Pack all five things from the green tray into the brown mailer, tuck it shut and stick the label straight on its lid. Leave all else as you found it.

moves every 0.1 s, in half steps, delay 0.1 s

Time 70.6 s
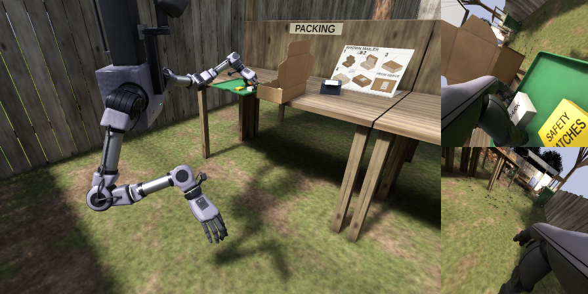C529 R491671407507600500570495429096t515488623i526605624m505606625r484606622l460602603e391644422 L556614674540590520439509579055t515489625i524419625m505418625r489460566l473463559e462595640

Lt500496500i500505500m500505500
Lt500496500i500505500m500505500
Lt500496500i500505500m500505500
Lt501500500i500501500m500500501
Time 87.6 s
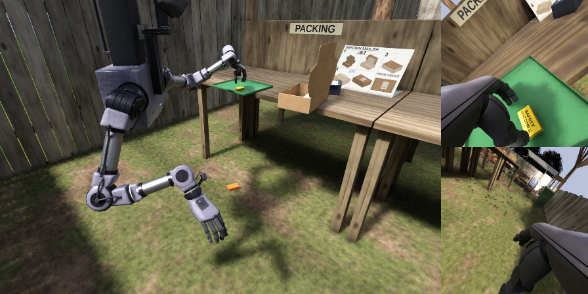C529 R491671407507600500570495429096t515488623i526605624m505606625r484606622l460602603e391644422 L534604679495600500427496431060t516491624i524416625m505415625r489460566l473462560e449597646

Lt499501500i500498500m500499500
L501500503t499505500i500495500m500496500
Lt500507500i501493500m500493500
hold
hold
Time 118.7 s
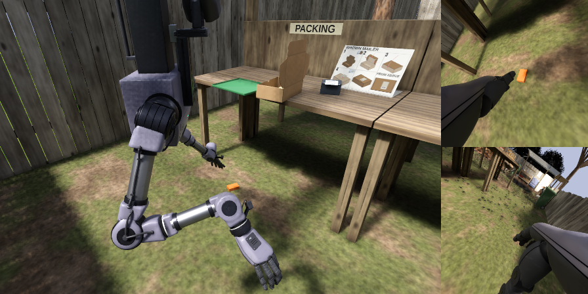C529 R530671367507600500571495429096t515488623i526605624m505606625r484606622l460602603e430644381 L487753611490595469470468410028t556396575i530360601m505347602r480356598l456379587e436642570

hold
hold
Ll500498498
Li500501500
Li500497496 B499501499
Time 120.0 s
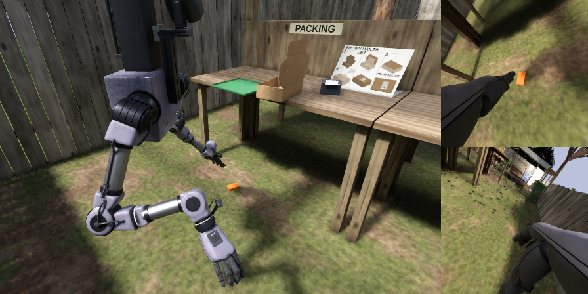C529 R494671371507600499559495420096t515488623i526605624m505606625r484606622l460602603e392644403 L488753618485595471457468416029t555396575i530358599m505347602r480356598l456377585e430642588

Li500500499 B446538445
Li500500499 B446538444
Li500497496 B446537444
B449535448
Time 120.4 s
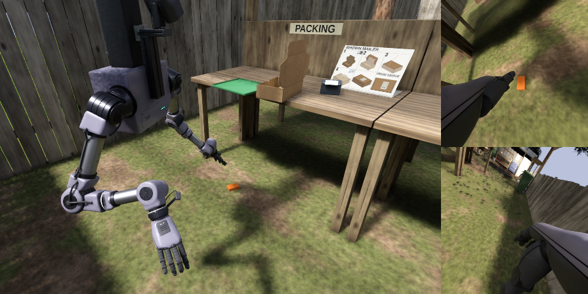C529 R454671383507600498545495411096t515488623i526605624m505606625r484606622l460602603e358644430 L489753628481595474444468424028t555396575i530360602m505347602r480356598l456377585e427642607

B455531454
B461527460
B468521468
B477515476
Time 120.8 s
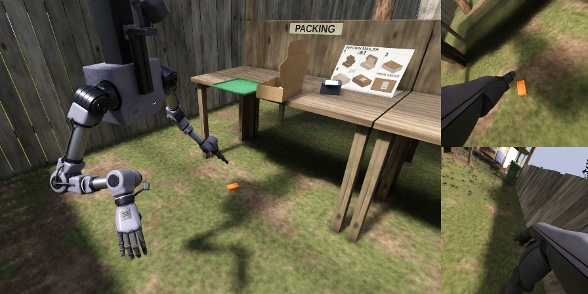C529 R423671397507600497533495406096t515488623i526605624m505606625r484606622l460602603e337644455 L490753636477595477434468432028t555396575i530360601m505347602r480356598l456377585e427642621

B486509485
hold
hold
hold
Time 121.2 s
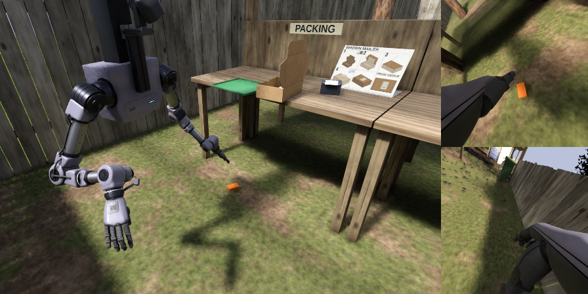C529 R415671401506600497529495405096t515488623i526605624m505606625r484606622l460602603e333644460 L491753637476595478431468435028t555396575i530360601m505347602r480356598l456377585e427642624

hold
hold
hold
hold
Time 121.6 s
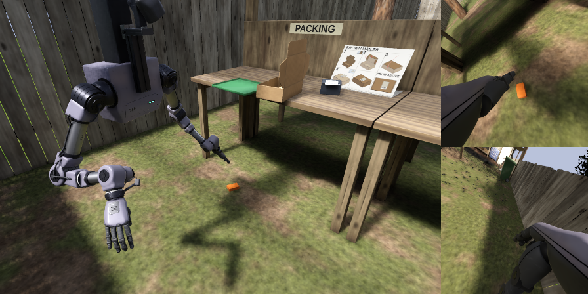C529 R416671401506600497529495405096t515488623i526605624m505606625r484606622l460602603e333644460 L492753636476595478432468435028t555396575i530360601m505347602r480356598l456377585e427642624

hold
hold
R500506500e500506500 L500506500e500506500
R500516500e500516500 L498516501e500516500
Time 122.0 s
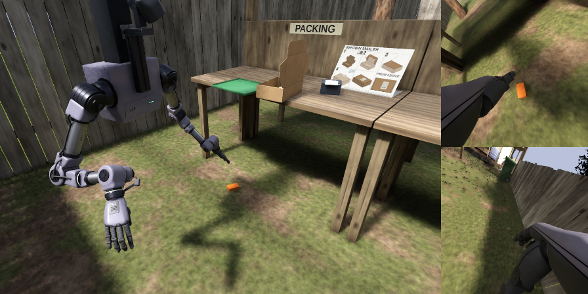C529 R416671401506600497529495405096t515488623i526605624m505606625r484606622l460602603e333645460 L492753636476595478431468435028t555396575i530360601m505347602r480356598l456377585e427642624

R500526500e500526500 L500526500e498526501
R500536500e500536500 L500536500e500536500
R500544500e500542503 L500544500e503542497
R500554500e501546507 L500554500e505548491
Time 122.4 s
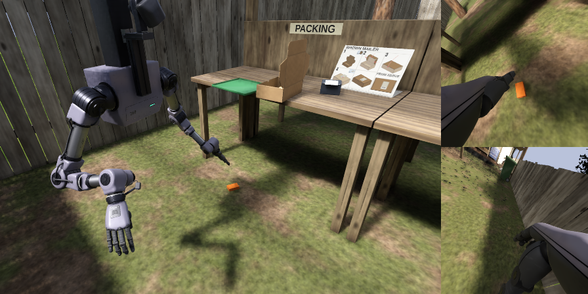C529 R416677401506600497529495405096t515488623i526605624m505606625r484606622l460602603e333652460 L492759636476595478432468435028t555396575i530360601m505347602r480356598l456377585e428650624

R500550500e499544506 L500550500e505548493
R500544500e500542503 L500544500e502544499
R500540500e500540500 L500540500e500540500
R500540500e500540500 L500540500e502540499
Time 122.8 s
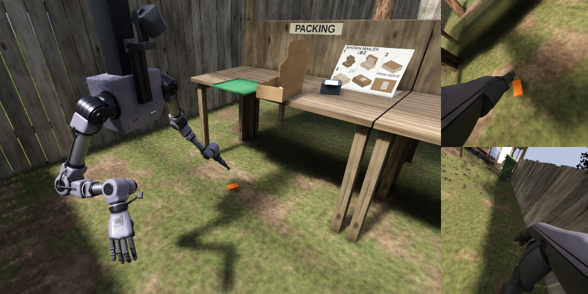C529 R416688401506600497529495405096t515488623i526605624m505606625r484606622l460602603e333661461 L492770636476595478432468435028t555396575i530360601m505347602r480356598l456377585e428660623

R500538500e500540500 L500540500e500540500
R500536500e499540498 L500538500e497538503
R500540500e500542500 L500540500e498542501
R500544500e501542502 L500542500e500542500
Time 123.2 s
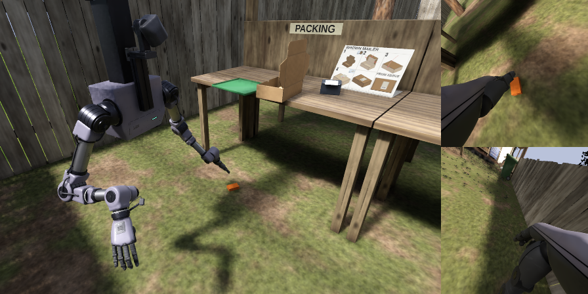C529 R416696401506600497529495405096t515488623i526605624m505606625r484606622l460602603e333670461 L492778636477595478431468435028t555396575i530360601m505347602r480356598l456377585e428668623

R500542500e500542500 L500542500e500542500
R500540500e500540500 L500540500e500540500
R500538500e500540500 L500538500e498538501
R500540500e500540500 L500540500e498540501
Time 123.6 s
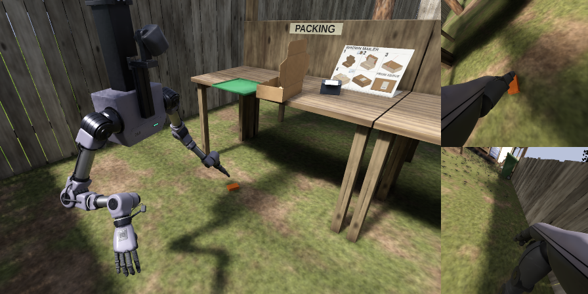C529 R416706401506600497529495405096t515488623i526605624m505606625r484606622l460602603e333679461 L492788636476595478432468435028t555396575i530360601m505347602r480356598l456377585e428677623

R500540500e499542498 L500540500e498542501
R500540500e500540500 L500540500e500540500
R500540500e500540500 L500542500e502540499
R500540500e500542500 L500542500e500542500
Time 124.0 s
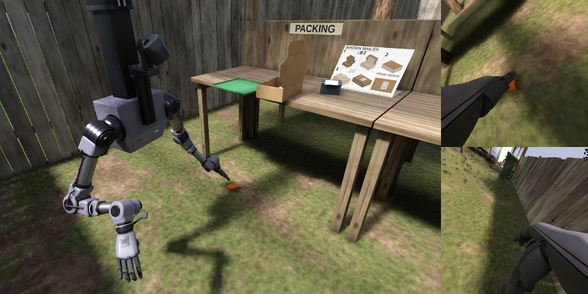C529 R416714401506600497529495405096t515488623i526605624m505606625r484606622l460602603e333688461 L492796636476595478432468435028t555396575i530360601m505347602r480356598l456377585e428686622

R500540500e500542500 L500540500e498540501
R500540500e500542500 L500540500e498540501
R500534500e499538496 L500534500e495536507
R500526500e498536491 L500526500e492530512
